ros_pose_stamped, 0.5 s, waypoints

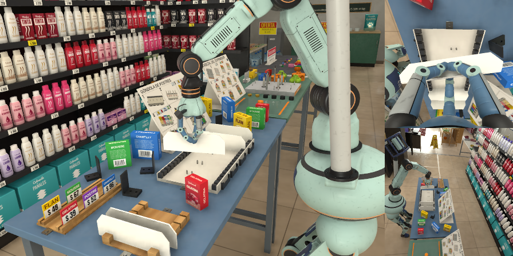R 361 266 154, 0 -1 -100, 92 -40 1, 0, tips 0 -8 146, 6 0 144, -7 6 146. Base. Camera -177 1111 565, 50 -79 -35, -85 -53 -3
pose: {position: {x: 0.3609, y: 0.2660, z: 0.1537}, orientation: {x: 0.836, y: 0.549, z: -0.002, w: 0.006}}
gripper: {position: 0.0000}
thumb: {thumb_x: 0.0000, thumb_y: -0.0081, thumb_z: 0.1464}
index: {index_x: 0.0058, index_y: -0.0002, index_z: 0.1436}
middle: {middle_x: -0.0072, middle_y: 0.0061, middle_z: 0.1462}
base: {forward: 0.0000, left: 0.0000, turn_left: 0.000}

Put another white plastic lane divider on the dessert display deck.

pose: {position: {x: 0.3761, y: 0.1427, z: 0.1208}, orientation: {x: 0.839, y: 0.544, z: -0.007, w: 0.018}}
gripper: {position: 0.0185}
thumb: {thumb_x: 0.0000, thumb_y: 0.0130, thumb_z: 0.1327}
index: {index_x: -0.0165, index_y: -0.0090, index_z: 0.1270}
middle: {middle_x: 0.0181, middle_y: -0.0107, middle_z: 0.1260}
